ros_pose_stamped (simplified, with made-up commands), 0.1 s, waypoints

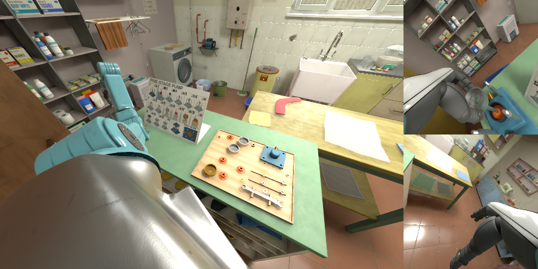R 371 -450 1142, 0 0 -100, 97 -24 0, 96, tips 15 -12 123, 21 106 124, 4 106 125. L 106 835 1066, 0 1 -100, 39 -92 -1, 53, tips 15 -11 124, 24 -80 125, 6 -80 125. Base. Head 53 45. Camera 89 65 1459, 43 57 -70, 80 -60 0
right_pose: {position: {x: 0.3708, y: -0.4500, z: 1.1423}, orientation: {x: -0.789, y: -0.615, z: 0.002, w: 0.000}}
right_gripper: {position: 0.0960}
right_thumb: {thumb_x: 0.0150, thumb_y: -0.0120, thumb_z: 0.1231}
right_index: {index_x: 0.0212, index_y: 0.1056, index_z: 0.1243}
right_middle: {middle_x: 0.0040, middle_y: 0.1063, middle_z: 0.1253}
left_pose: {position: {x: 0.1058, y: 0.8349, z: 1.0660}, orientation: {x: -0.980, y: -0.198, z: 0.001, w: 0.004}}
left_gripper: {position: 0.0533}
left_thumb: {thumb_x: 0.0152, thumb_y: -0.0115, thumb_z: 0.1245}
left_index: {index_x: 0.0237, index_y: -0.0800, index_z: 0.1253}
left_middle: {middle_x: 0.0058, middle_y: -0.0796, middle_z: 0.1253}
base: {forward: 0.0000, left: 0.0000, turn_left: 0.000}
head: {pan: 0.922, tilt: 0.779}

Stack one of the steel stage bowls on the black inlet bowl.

right_pose: {position: {x: 0.3713, y: -0.4494, z: 1.1419}, orientation: {x: -0.789, y: -0.615, z: 0.002, w: 0.000}}
left_pose: {position: {x: 0.1052, y: 0.8324, z: 1.0416}, orientation: {x: -0.980, y: -0.198, z: 0.001, w: 0.004}}
left_gripper: {position: 0.0388}
left_thumb: {thumb_x: 0.0157, thumb_y: -0.0257, thumb_z: 0.1233}
left_index: {index_x: 0.0231, index_y: -0.0728, index_z: 0.1246}
left_middle: {middle_x: 0.0066, middle_y: -0.0725, middle_z: 0.1236}
base: {forward: 0.0001, left: -0.0003, turn_left: 0.000}
head: {pan: 0.915, tilt: 0.780}
